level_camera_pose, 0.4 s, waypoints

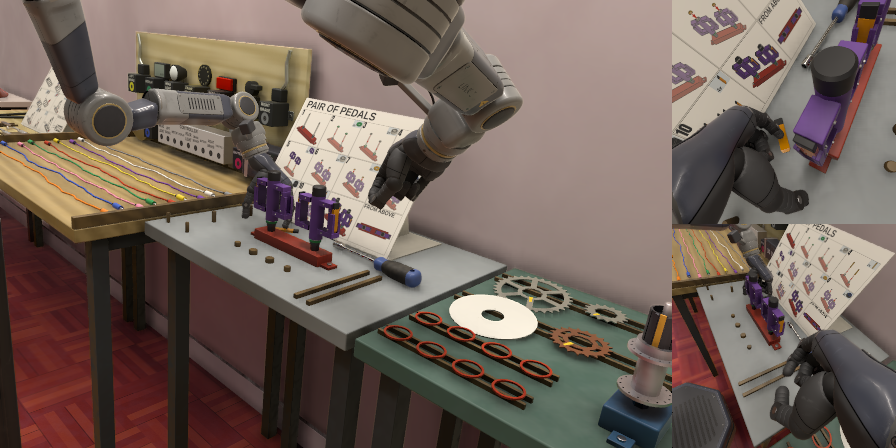R 69 211 775, -47 88 2, 4 0 100, 5, tips 17 33 106, 18 61 108, 7 43 74, -10 40 66, -22 39 60. L -118 363 1151, -17 95 -27, -98 -20 -10, 49, tips 15 -3 124, 15 -91 125, 7 -43 74, -10 -40 66, -22 -39 59. Base. Camera 390, 3 30 95, 100 -9 0
R517553444453588502504500600005t500500500i500500500m500500500r500500500l500500500 L470591538483595473402480490049t500500500i500500500m500500500r500500500l500500500 B500500500

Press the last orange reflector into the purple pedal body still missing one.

Ri500499500l500500499 L463591539483595472403479490049i499500501
